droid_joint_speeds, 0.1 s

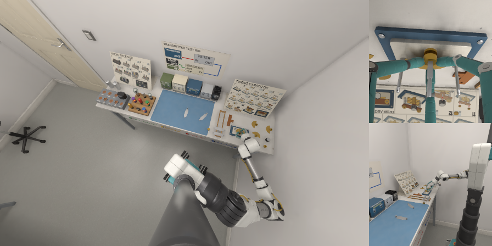R joints 28 51 -56 120 27 -60 -22, 588 -172 41, 56 23 -80, 0 96 28, 13, tips 0 -17 199, 14 8 199, -5 2 196. Torso joints 456. Base. Camera 22 25 1104, 29 23 -93, 61 -79 0

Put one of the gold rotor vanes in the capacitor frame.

[0.00, 0.00, 0.00, 0.00, 0.00, 0.00, 0.00, 1.00, 0.000, 0.000, 0.000, 0.000, 0.000, 0.000, 0.000, 0.000, 0.000, 0.000, 0.000, 0.000, 0.00]
